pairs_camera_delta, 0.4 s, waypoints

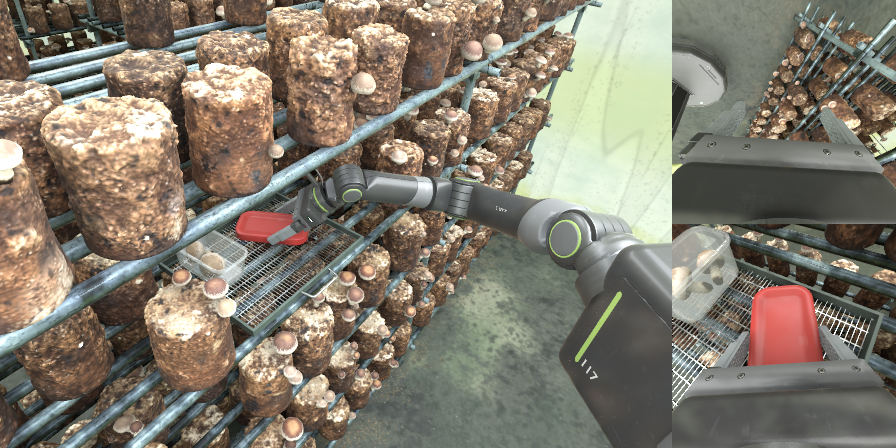R -138 2 1051, -80 44 40, 6 -61 79, 97. L -72 586 471, -26 46 85, -91 -42 -5, 110. Camera 1850, 7 -79 -61

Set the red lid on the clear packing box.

R: position x=-10 y=-41 z=-54 rotation rx=+0.3 ry=+0.6 rz=+0.8 grip=-3 | L: position x=+0 y=+0 z=+0 rotation rx=+0.1 ry=+0.0 rz=+0.1
